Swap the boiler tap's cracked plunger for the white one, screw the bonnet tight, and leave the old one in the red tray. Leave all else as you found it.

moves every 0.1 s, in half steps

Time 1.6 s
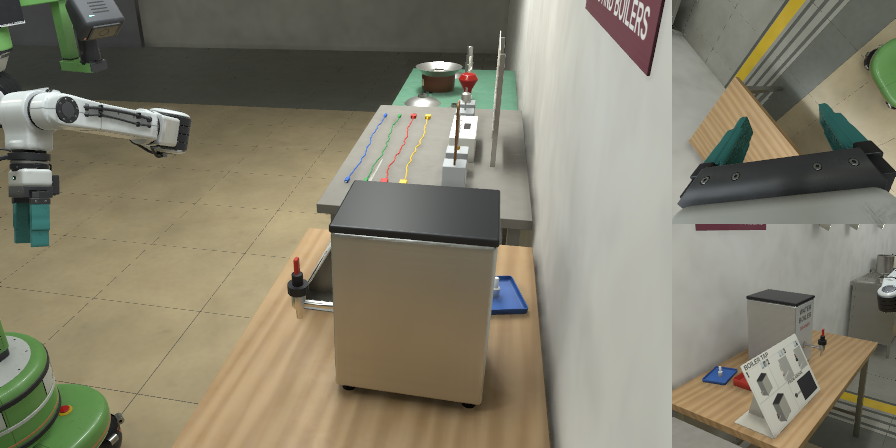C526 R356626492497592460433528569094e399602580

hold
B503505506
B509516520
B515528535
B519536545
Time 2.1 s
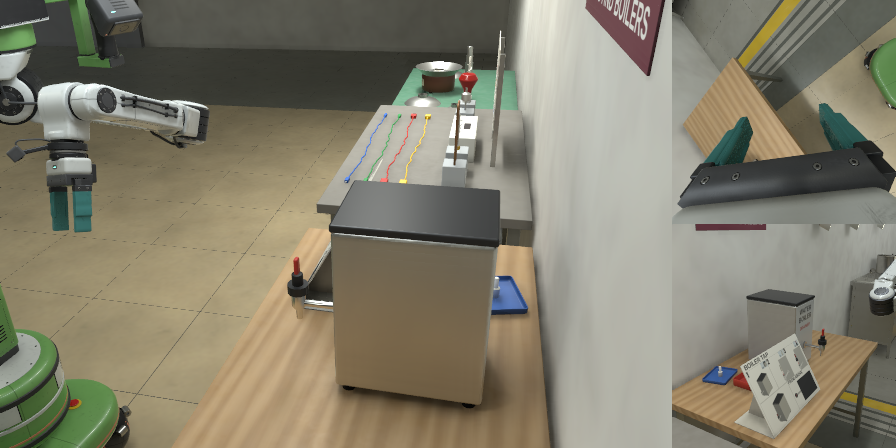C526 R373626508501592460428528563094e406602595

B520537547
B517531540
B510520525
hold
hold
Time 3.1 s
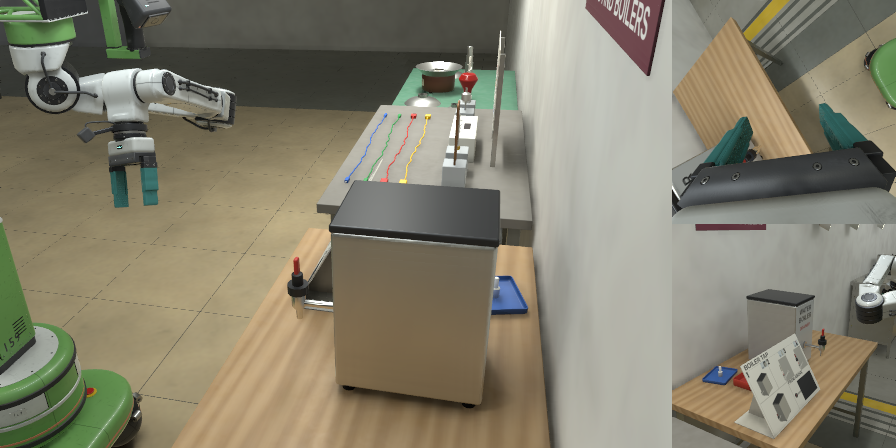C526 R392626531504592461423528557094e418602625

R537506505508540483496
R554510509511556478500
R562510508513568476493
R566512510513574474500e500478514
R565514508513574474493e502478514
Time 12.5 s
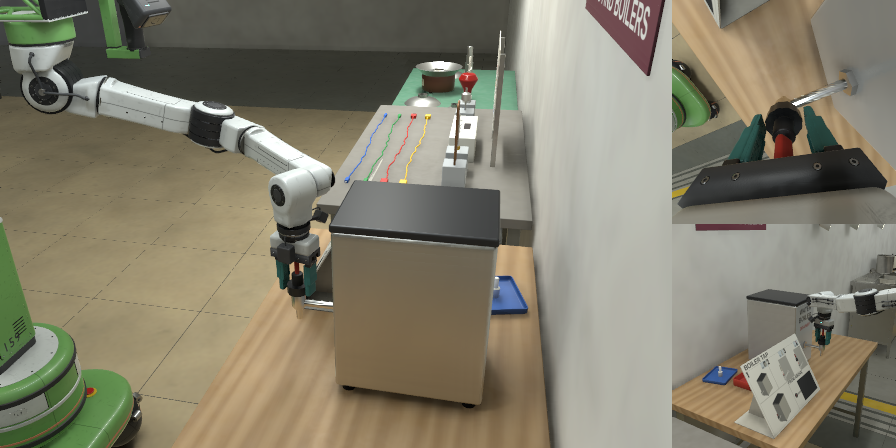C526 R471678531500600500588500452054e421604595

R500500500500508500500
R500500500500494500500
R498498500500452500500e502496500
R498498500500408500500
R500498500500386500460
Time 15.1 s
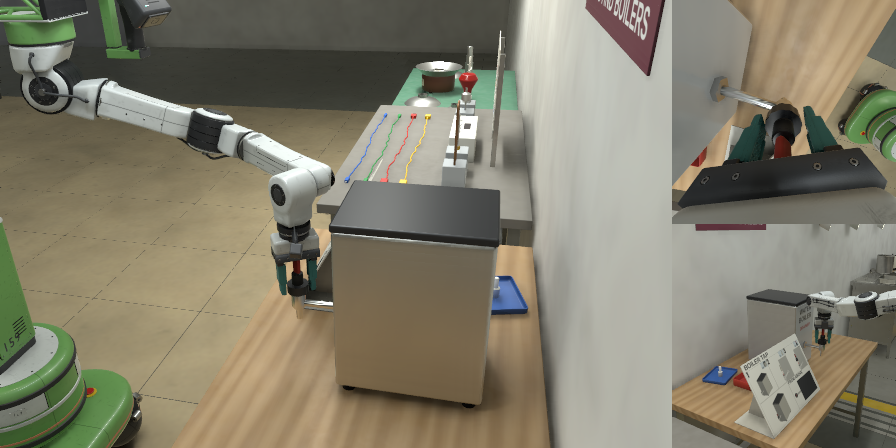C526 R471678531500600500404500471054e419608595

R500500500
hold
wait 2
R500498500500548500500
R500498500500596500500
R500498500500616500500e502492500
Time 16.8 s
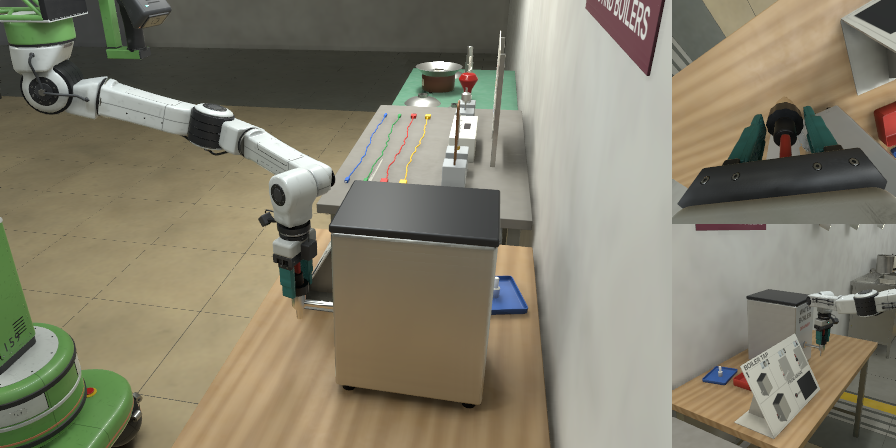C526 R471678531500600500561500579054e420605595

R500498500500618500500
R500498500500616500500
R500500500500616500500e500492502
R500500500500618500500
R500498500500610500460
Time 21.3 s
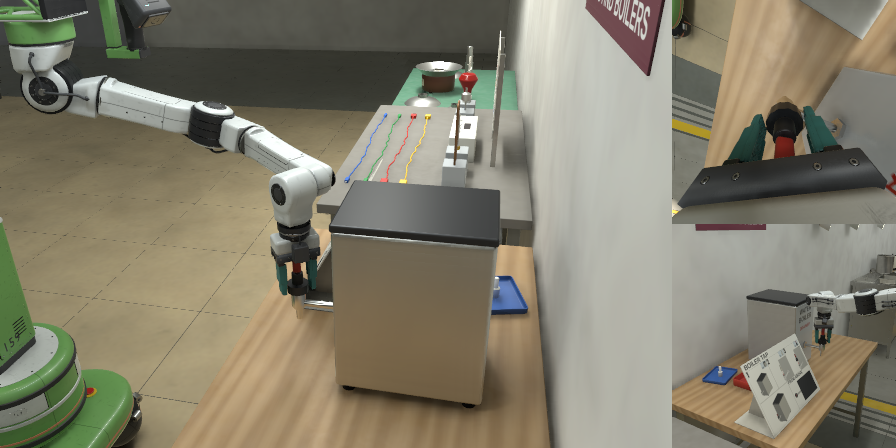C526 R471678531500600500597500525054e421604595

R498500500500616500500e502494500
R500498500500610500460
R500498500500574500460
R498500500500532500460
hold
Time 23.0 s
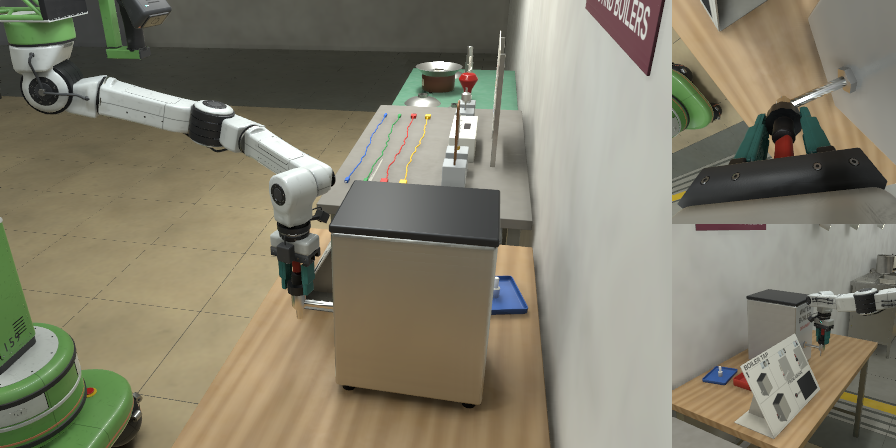C526 R471678531500600500587500451044e421603595

R500496502500452500500
R500496502500404500500e500500502
R500496502500384500500
R498496500500382500500
R498496500500382500500e500500502
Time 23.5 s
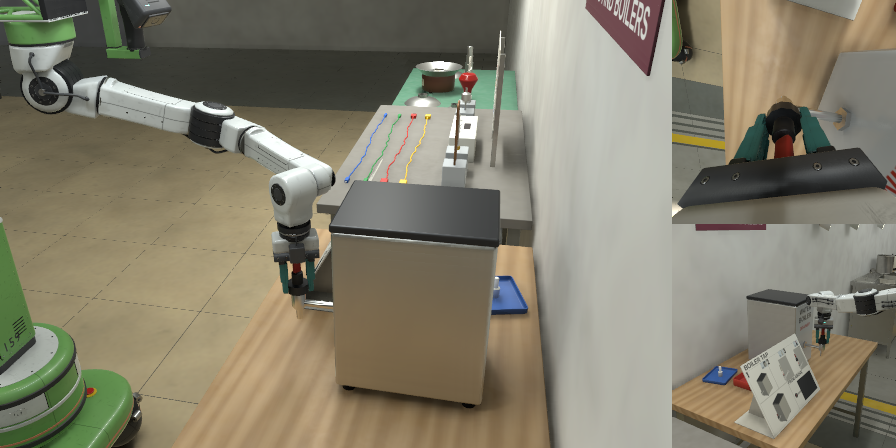C526 R471678531500600500597500526044e421604595

R498496502500382500500
R498496502500382500500
R496496500500384500500e500502502
R496496500500384500500
R496498500500382500500
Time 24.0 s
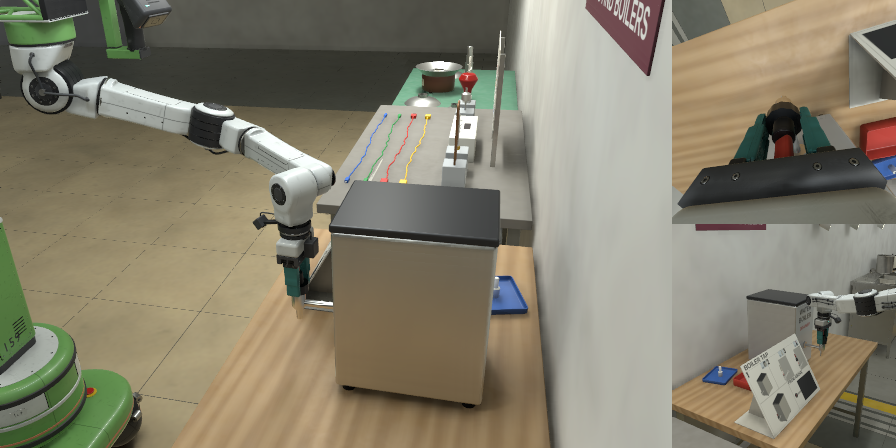C526 R471678532500600500523500597044e420605595

R496498500500382500500e500502500
R496498500500382500500
R496498499498382500500
R496498499498382500500e500504502
R496498499500384500500
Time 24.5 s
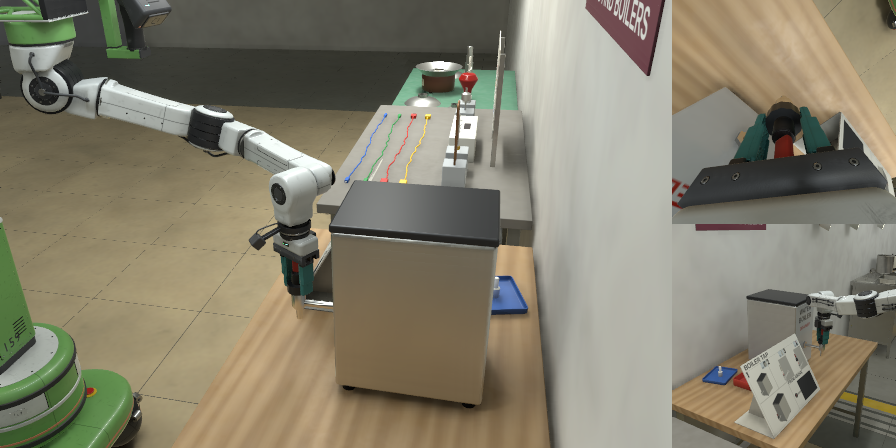C526 R471678532500600500424500565044e420606596

R498498498498384500500
R498498496498382500500
R498498496500390500510e498502500
R498498496500428500500
R500498496498476500500
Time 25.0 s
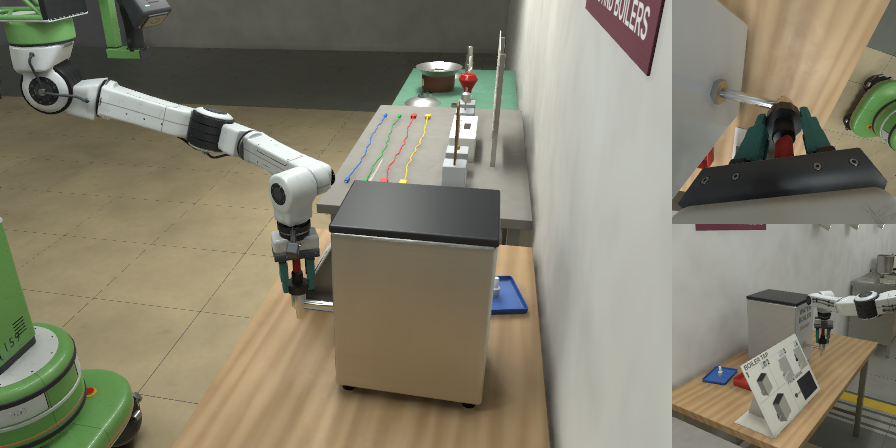C526 R471678532500600501403500476044e420607595

R500498496498538500500
R500498496498590500500
R498498498500614500500e502492502
R498500500500618500500
R500498502500618500500
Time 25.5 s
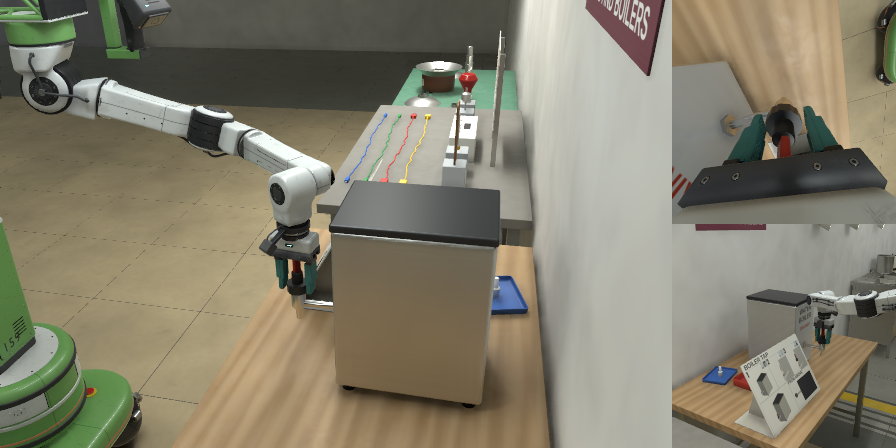C526 R471678531500600500407500537054e420606595

R500500500500618500500e502492500
R500498500500618500500
R500498500500616500500
R498500500500616500500
R500500500500618500500e502492500
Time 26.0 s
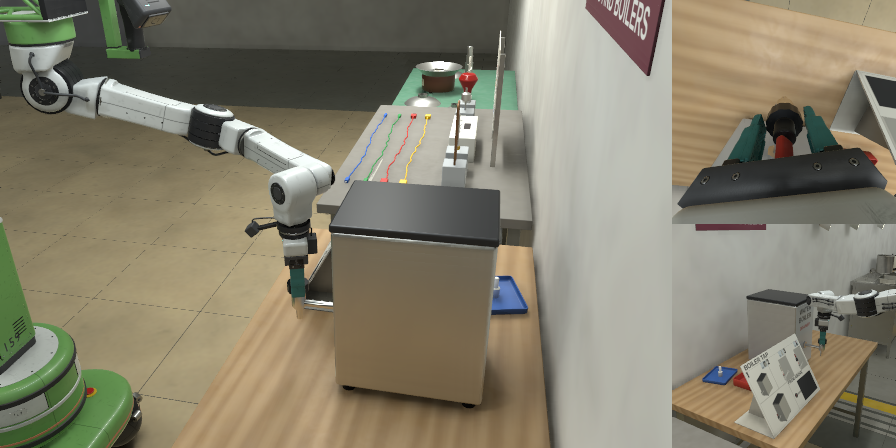C526 R471678532500600500500500600054e420605596

R500500500500618500500
R500498500500616500500
R498498500500616500500e502494500
R500498500500618500500
R500500500500618500500
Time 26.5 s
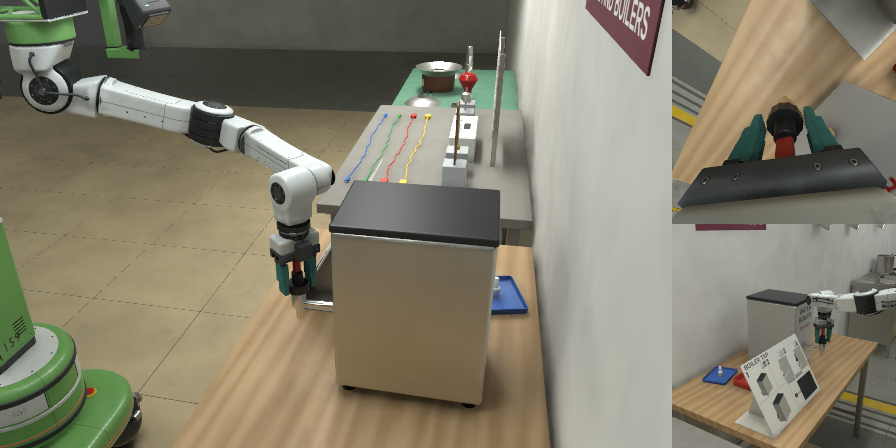C526 R471677532500600500589500546054e421604595

R500500500500616500500
R500498500500616498500e502492504
R500498500500610498460
R500500500500574500460
R500500500500532500460
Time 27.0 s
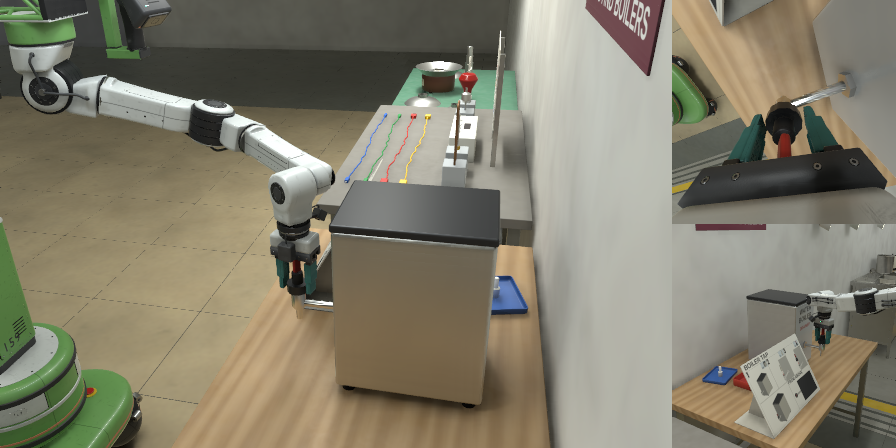C526 R471677532500600500589500454053e421603595

R498500500500508500500
R500498500500494500460
R500498500500452500490
R500498500500408500490e500500500
R500498500500386500490
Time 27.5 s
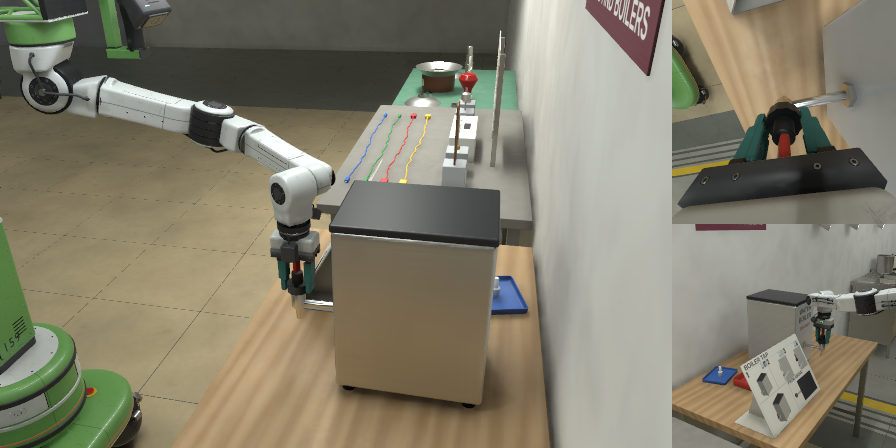C526 R471678531500600500598500483044e421603595

R498498500500382500500
R498498500500382500500e500500502
R498498500500384500500
R498498500500384500500
R498498500500382500500e498502502
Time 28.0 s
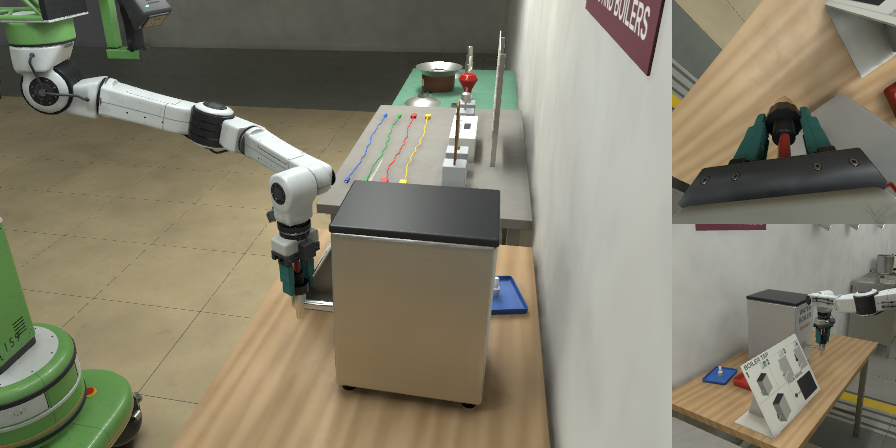C526 R471677532500600500569500572044e421604595

R498496500500382500500
R496496500500384500500
R496496500498384500500e502502502
R496496499498382500500
R496496499498382500500
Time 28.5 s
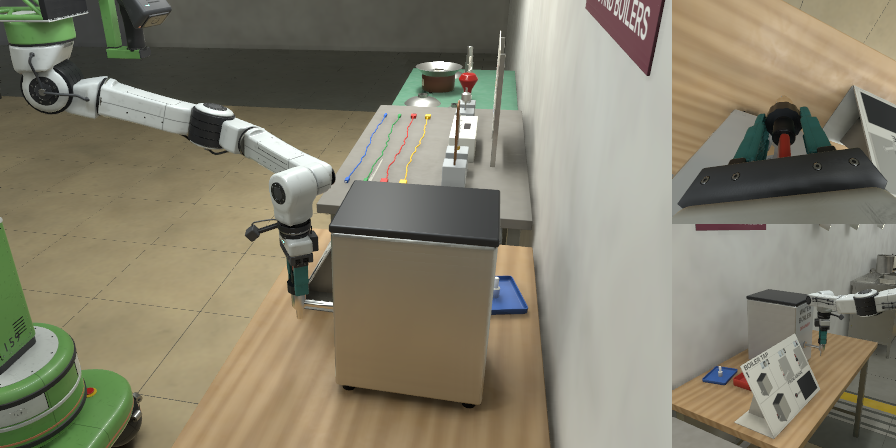C526 R471677532500600500458500591044e420605596

R496496499498384500500
R498496498498384500500e500502502
R498496498498382500500
R498496498498382500500
R498494498500390500500
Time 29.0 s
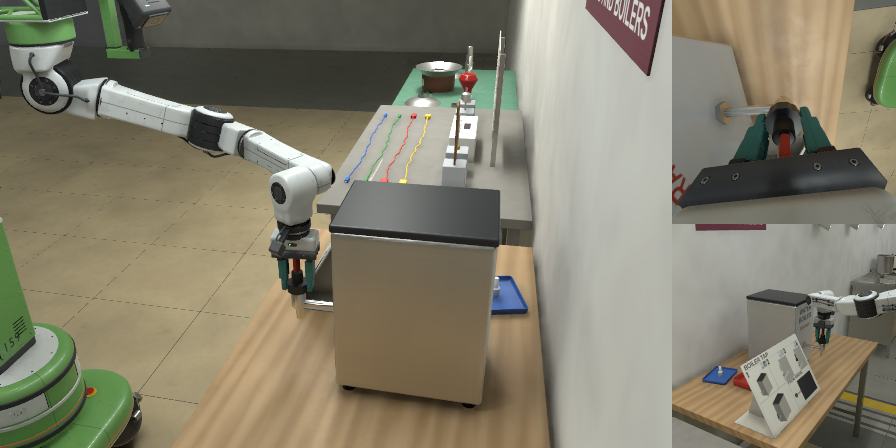C526 R471677532500600500400500505044e420607596

R498492498500428500500e500496502
R500488498498468500500
R500492498
R500498500500498500500
hold
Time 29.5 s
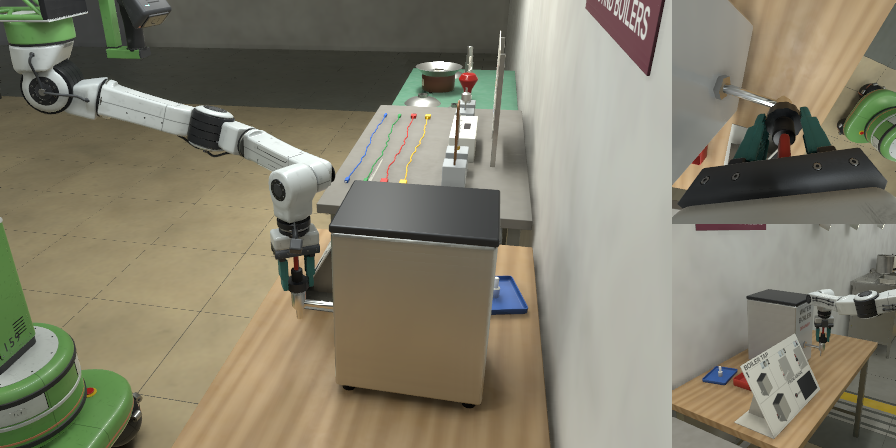C526 R471676531500600500404500471044e420606596

hold
R500476500
R498454498500502500500
R495448491500514500500
R489456479500530500500
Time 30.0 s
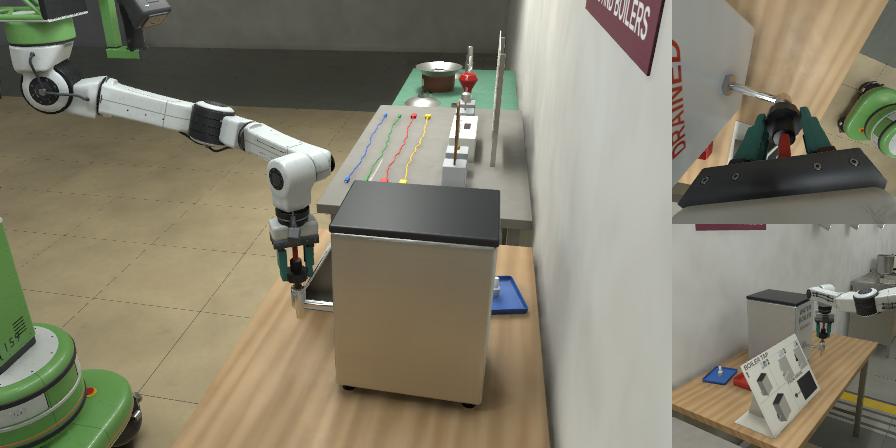C526 R470669531500600500403500475044e421603597

R481476460500554500500
R473494447500574500500
R468508441500584500500e497494458
R471512447500586500500e497494458
R474516453500586500500e493500463
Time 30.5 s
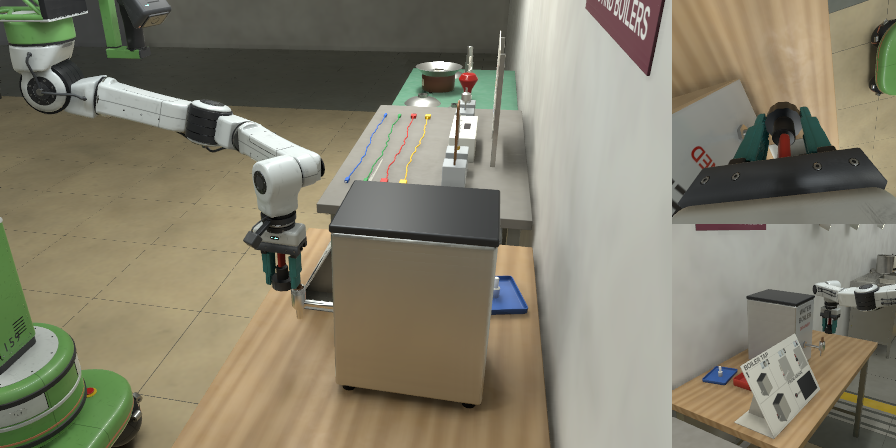C526 R464667518500600500408500540044e421601588

R474520455500586500500e490506469
R475522461500586498500e492508471
R476528467500586500500e491510475
R476532473500586500500e491512479
R479534478500586500500
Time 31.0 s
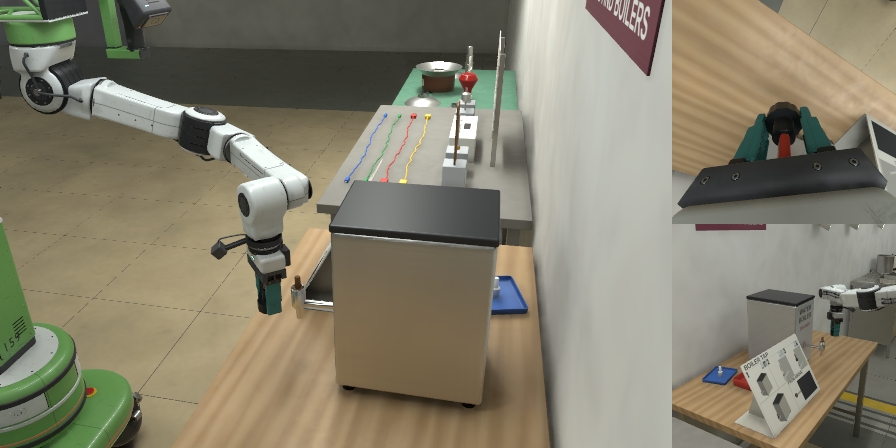C526 R457674508500600500465500594044e418603580

R480538484500586500500
R482542488500586500500
R481546494500586500500
R484548498498586500500e494518497
R484552504500586500500
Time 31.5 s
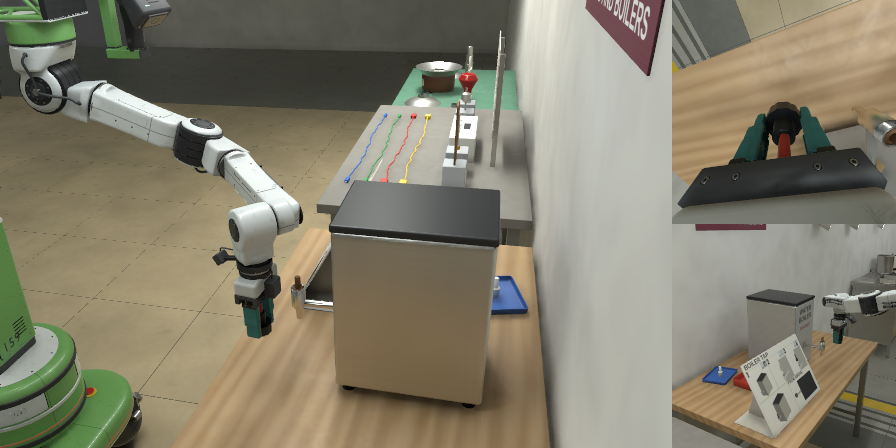C526 R453686505500600500543500590044e416609577

R487552506500586498500
R487554510500586498500
R486554514500586500500
R486552514500588500500e493522507
R486552516500586500500e493522507
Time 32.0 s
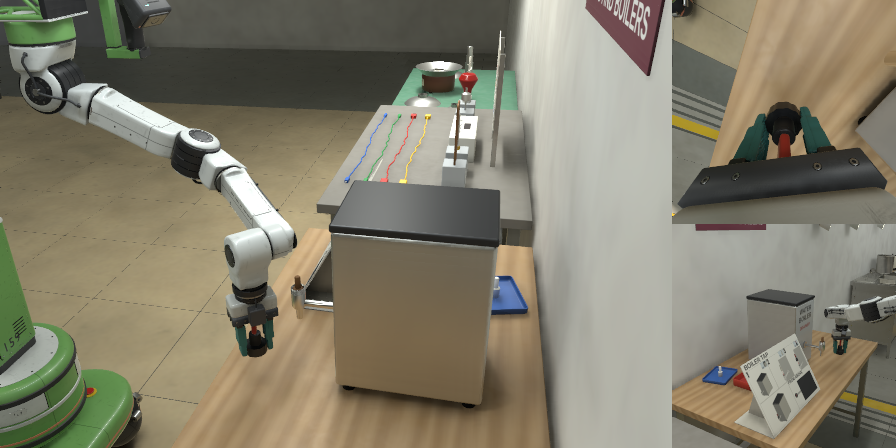C526 R449701508500600500595500531044e413616578

R488554514500582500500e490522501
R487558512500574500500
R491560505500548500500
R497560504500520500500
R500546500500506498500
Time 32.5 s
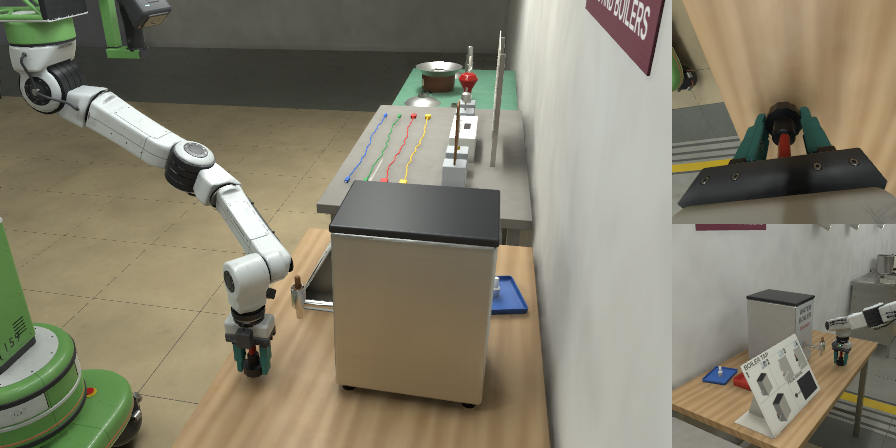C526 R446717510499600500598501479044e409623575

R500530500500502498521
R500514500
hold
R500500500
hold
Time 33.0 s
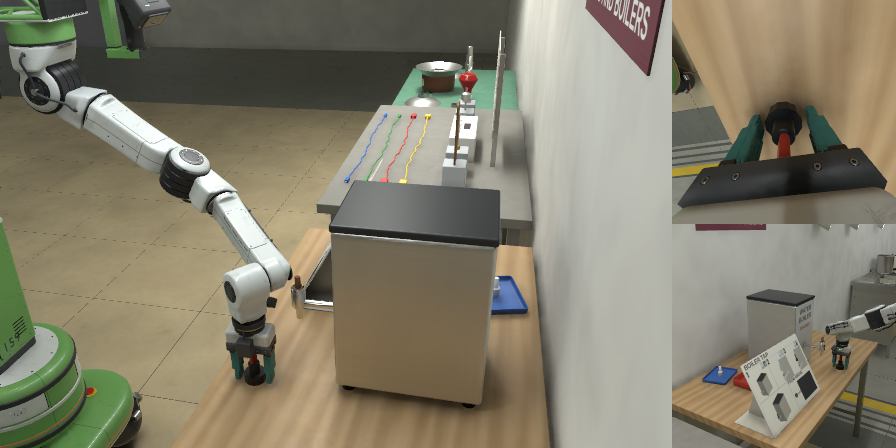C526 R446721510500600500598500478064e407625573

hold
hold
hold
R500470500
R500438500
R502416502e535458538
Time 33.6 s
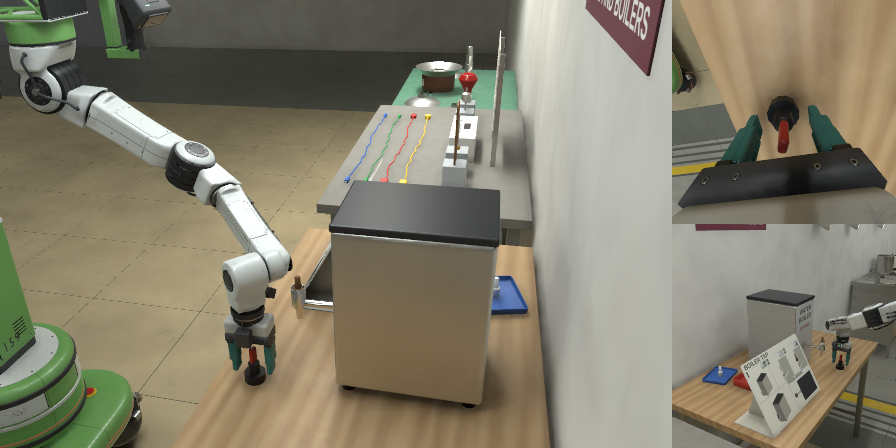C526 R447712511501600500598499478065e410623577

R500412502500502500497e533454538
R499408508496512497497e534454550
R498408516493526491500
R500412528490546481494
R499420536489560473491
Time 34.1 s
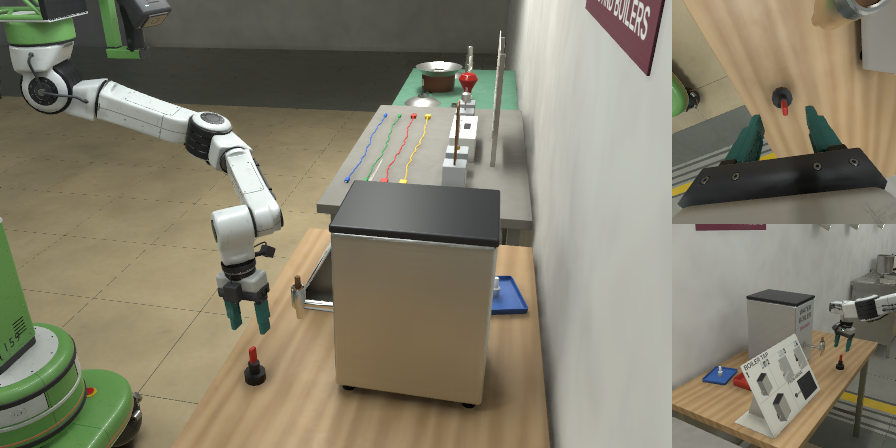C526 R446689515511599492588487455055e419610594

R497426543492564469500e518448598
R499430540494564467496e513442587
R507440537498564464500
R514448534499564462497
R520458530503562459500
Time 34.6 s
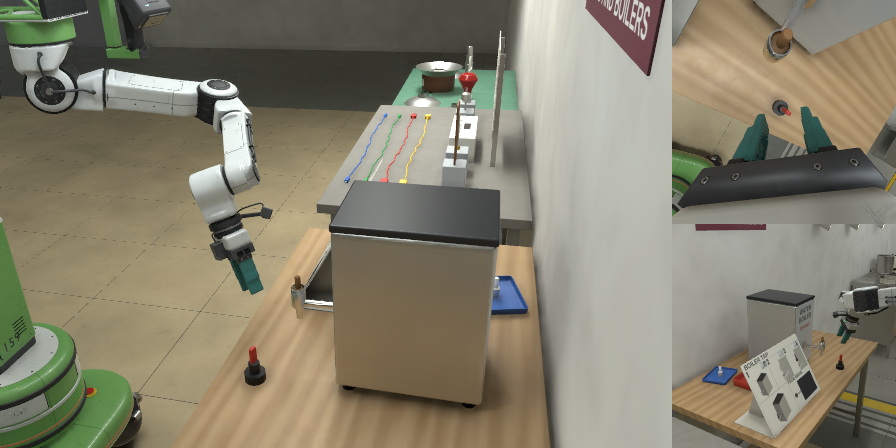C526 R448672525534591476539463416046e421597617

R527466525505558457497
R533476522508556455500e497458539
R537482520510556452500
R540486517514554450500
R544490517516550450495
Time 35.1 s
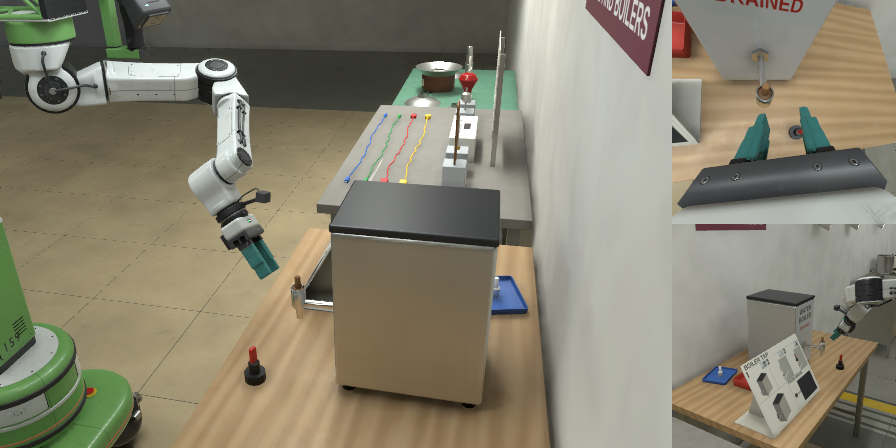C526 R458667531554574461475470408039e420587627

R546492514518546447500
R548498512518542447500
R549512502517532456500
R547526492512522468500
R538532485506512483500
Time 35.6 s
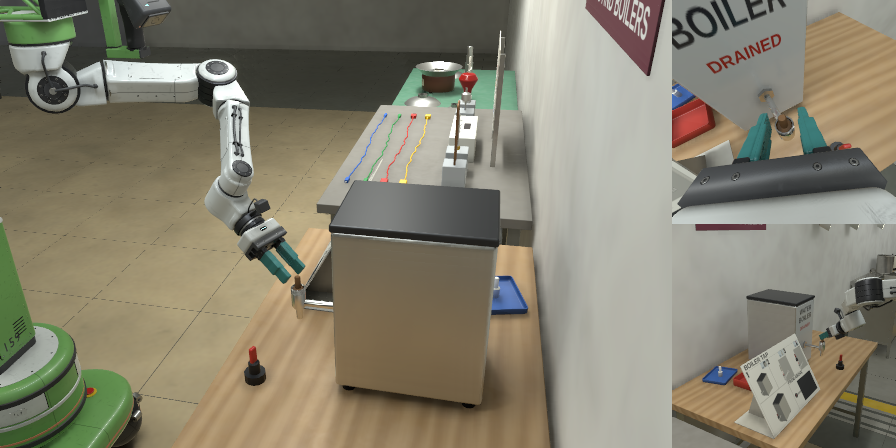C526 R471670531566557451441499419038e420588628

R526528485501504494461
R511516491
R504506498500498500500
hold
hold
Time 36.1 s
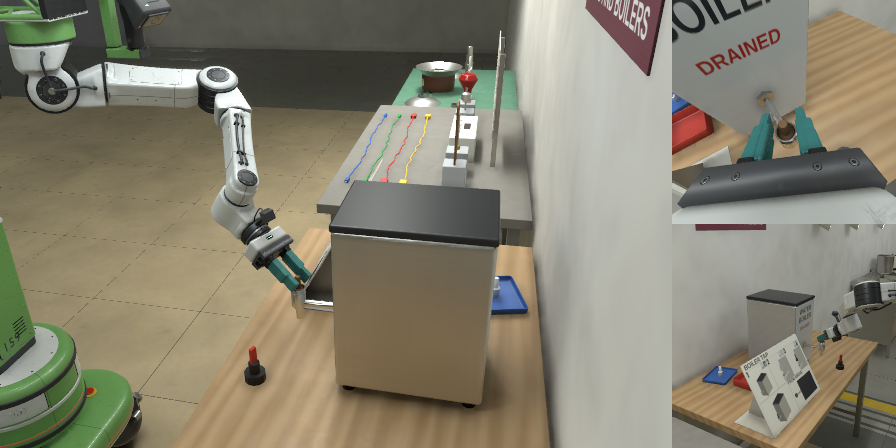C526 R473673530567557451441500419028e420591625

hold
hold
hold
hold
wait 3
R498478500
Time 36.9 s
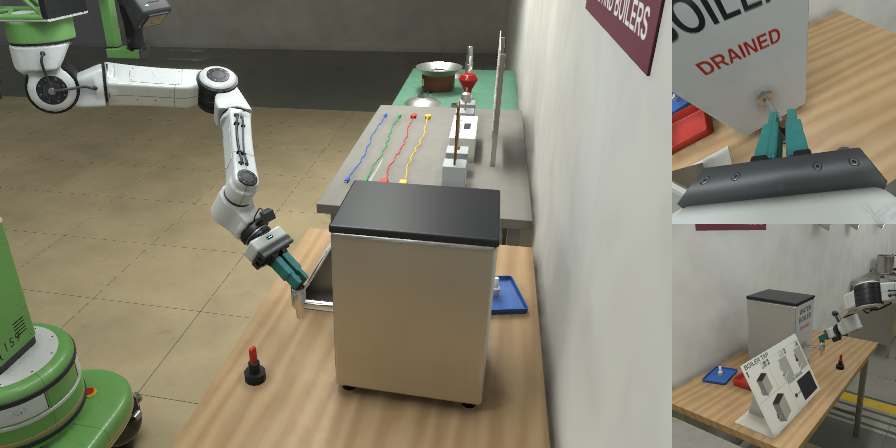C526 R473673530567557451441500419011e420591625

R498458500
R498446500
R498444500
R494428501500494500500
R490412503500488500500
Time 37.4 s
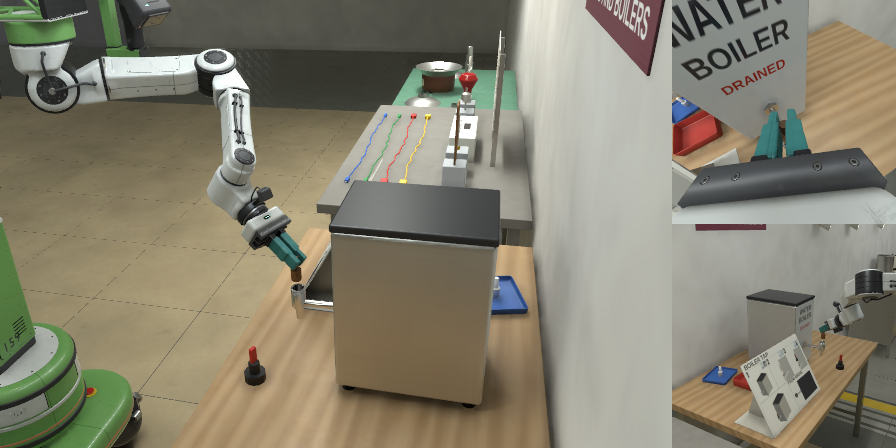C526 R473659530567556452442500418011e421579626

R479404511502486502500
R470404518502486502500
R463406523500486500500
R459410525500486498500
R465426525500488498500
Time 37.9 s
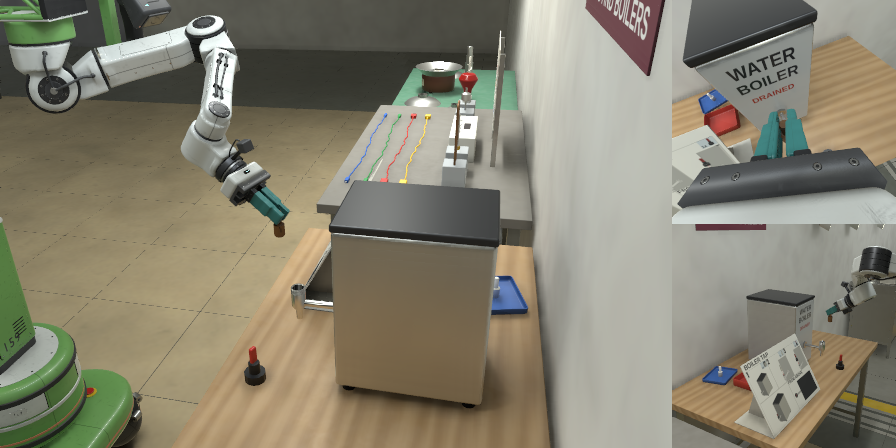C526 R464634535573557462453500412011e417560630

R474444517500492500500e486472518
R487470510
hold
hold
hold
hold
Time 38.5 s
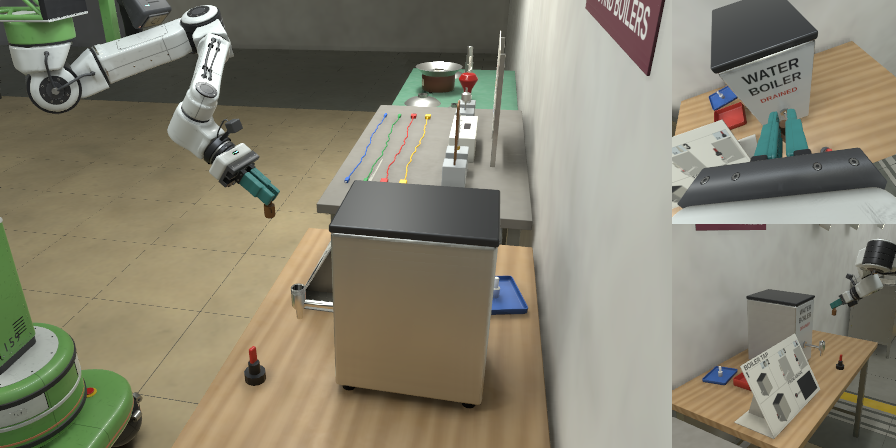C526 R461626537574557464456500410011e415556633

hold
B501501500
B503503501
B507505502
B511508502
B514512502
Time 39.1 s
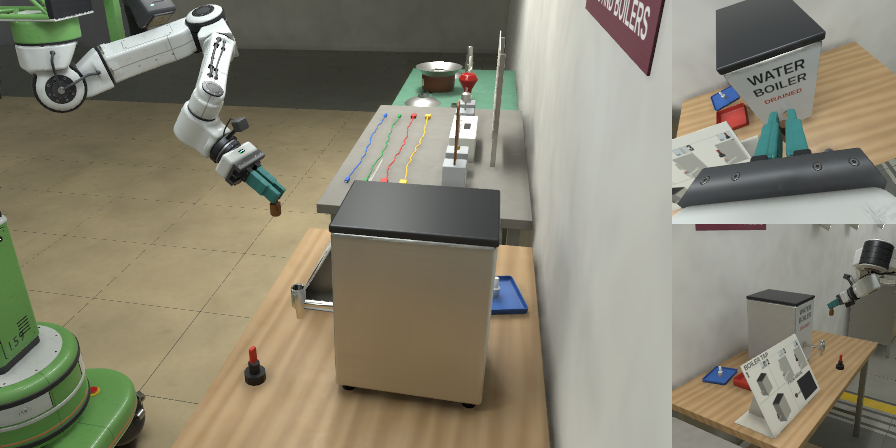C526 R465626540574557465457500410011e419556635

B518515503
B521517504
B524519504
B527521505
B529524506
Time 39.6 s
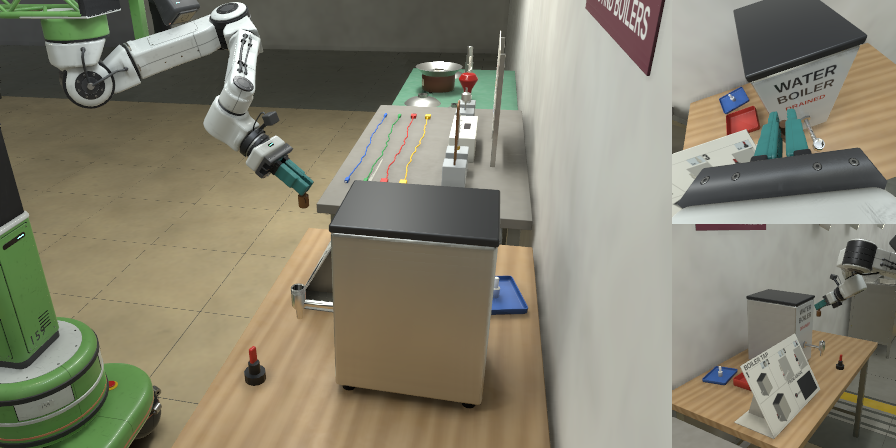C526 R480626550575557466458500409011e433556644

B531526506
B533527506
B535528506
B537529506
B537530507
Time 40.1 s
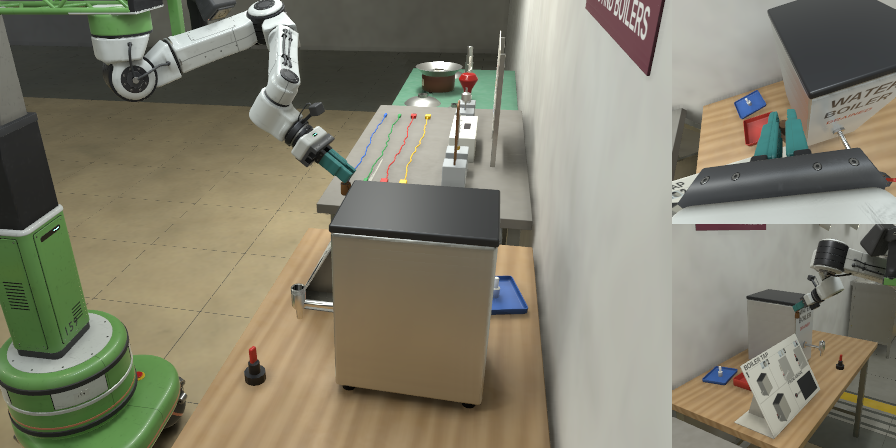C526 R501626564576557467460500408011e454556659

B537531507
B538531507
B538530507
B537530506
B535529506
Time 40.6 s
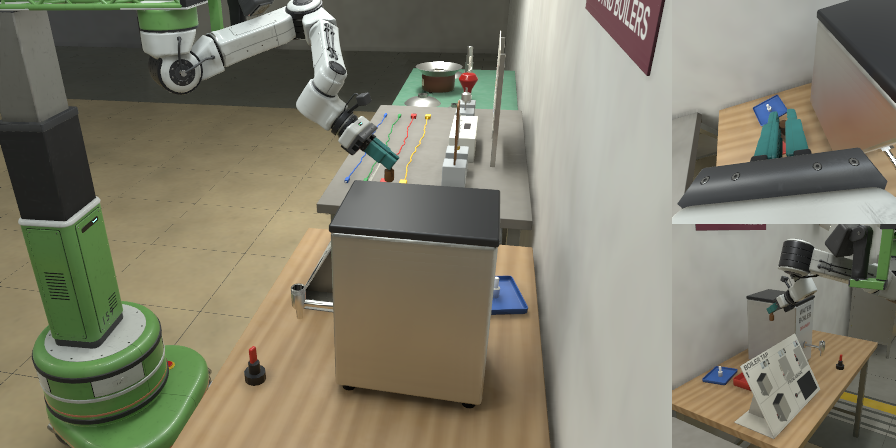C526 R529626585576557469463500407011e477556677

B534528506
B532526506
B530524506
B528523505
B525521504
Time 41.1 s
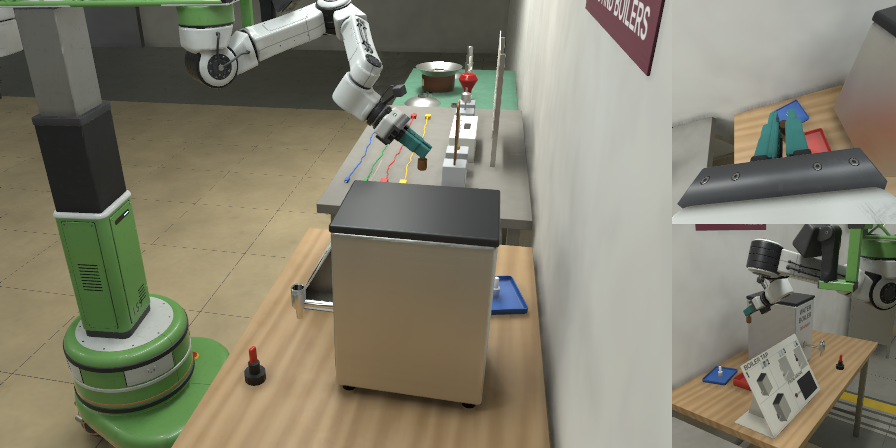C526 R550626601577557471465500406011e496556692

B522518504
B519515504
B516513503
B513510502
B509507502
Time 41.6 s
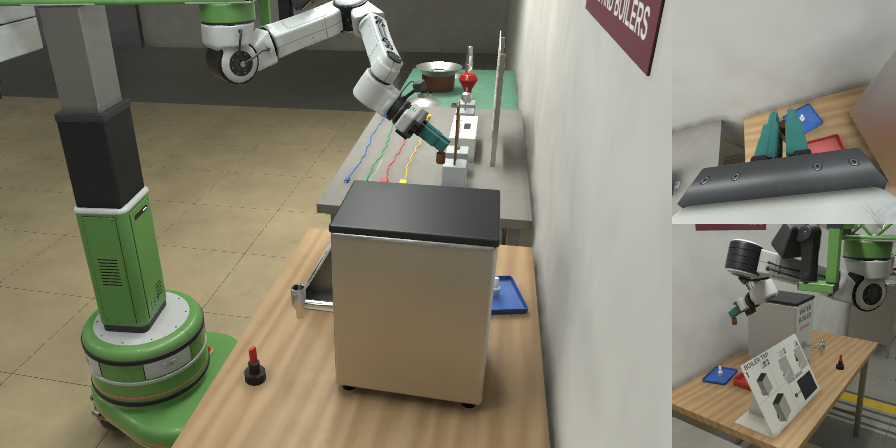C526 R562626610577557472466500406011e507556700

B505504501
hold
hold
hold
hold
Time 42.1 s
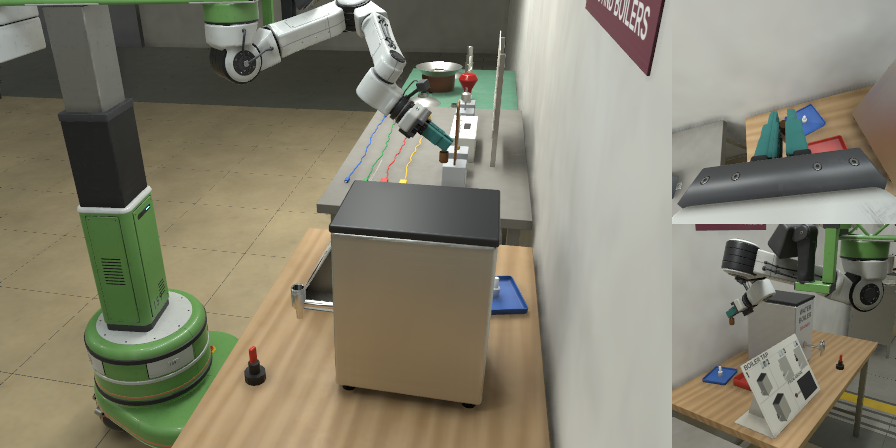C526 R564626612577557472466500406011e508556702

R495524489502504502500
R489550475502510504500
R487574463505520507500
R486586455507530509500
R486592453507538511500
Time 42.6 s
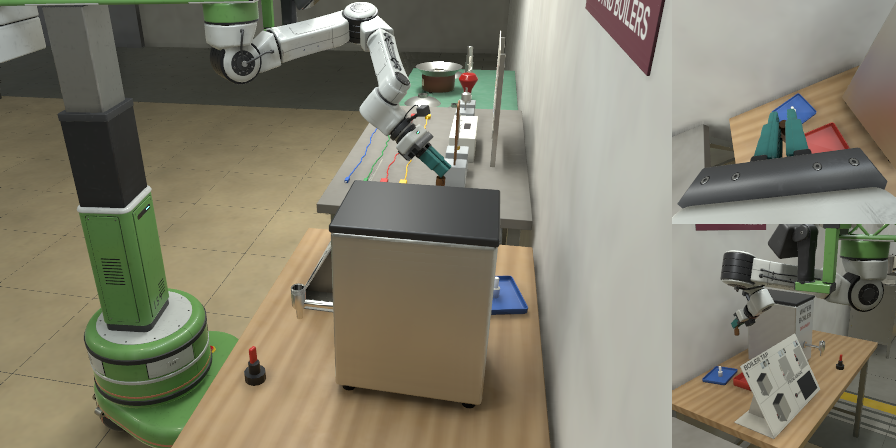C526 R561644603568563462450502413011e512564697

R486590455505542509500
R489586457503544508500
R489582459503544506500
R487580461500546504500
R487580463496546502500
